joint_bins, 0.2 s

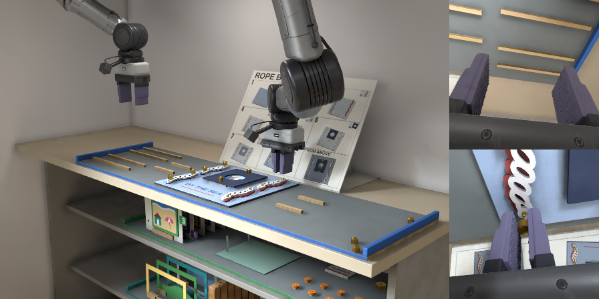R joints 5 19 -52 94 15 -82 50, 295 -91 54, 0 0 -100, -2 100 0, 12. L joints -4 77 -63 135 26 -61 72, 151 339 197, 0 0 -100, -2 100 0, 67. Torso joints 685. Base. Camera -747 -977 415, 67 71 -22, 72 -69 0

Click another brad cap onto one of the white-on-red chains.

128 128 128 127 128 129 128 0 128 128 128 128 128 128 128 181 128 128 128 128
